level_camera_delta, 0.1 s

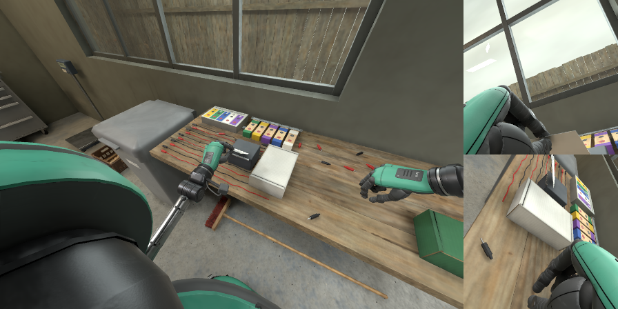R 387 403 239, 7 99 12, -73 -3 68, 0, tips 15 37 125, 16 56 125, 6 43 74, -10 40 66, -21 39 60. L -10 397 446, 54 49 69, -2 82 -57, 0, tips 14 -41 123, 17 -50 125, 7 -44 63, -10 -42 57, -22 -41 51. Base. Head 31 41. Camera 544, -2 69 73, 100 2 0

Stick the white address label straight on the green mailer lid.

R500500500t500500500i500500500m500500500l500500500 L499468497500500500500t503486495i504520491m500500500r499499499l500500500 B500500500
